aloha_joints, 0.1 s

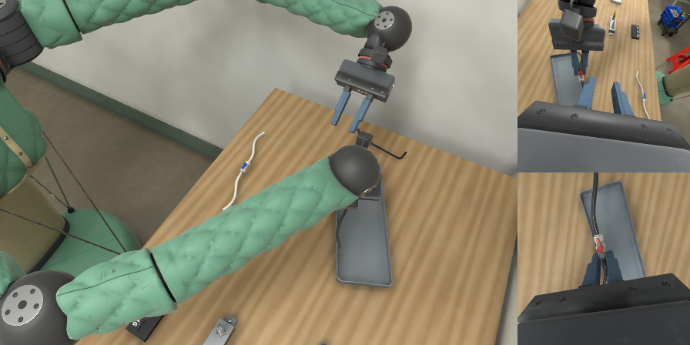R joints 90 4 -86 57 -79 72 -52, 957 230 122, 3 43 -90, 97 20 13, 13. L joints 96 50 -91 73 142 -82 -78, 903 320 233, -13 -76 -64, -99 17 0, 30. Torso joints 545. Camera 958 -262 812, -24 55 -80, 92 39 -1
[1.681, 0.874, -1.593, 1.273, 2.471, -1.436, -1.369, 0.28, 1.563, 0.067, -1.495, 1.003, -1.379, 1.250, -0.903, 0.12, 0.545]

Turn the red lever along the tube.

[1.707, 0.872, -1.613, 1.255, 2.486, -1.454, -1.375, 0.28, 1.583, -0.042, -1.558, 0.805, -1.396, 1.371, -0.997, 0.00, 0.541]
